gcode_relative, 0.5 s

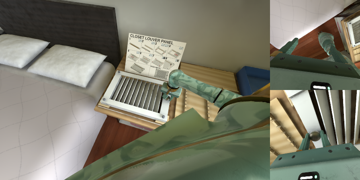R 323 -401 856, 0 0 -100, 80 60 0, 35. L 392 413 1369, 0 0 -100, 0 -100 0, 110. Base. Head -28 56. Camera 88 -33 1516, 49 -26 -83, -47 -88 0

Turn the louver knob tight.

T1 G91 G1 X-0.4 Y0.6 Z0.1 A0.2 B0.0 C-55.1 S28.9
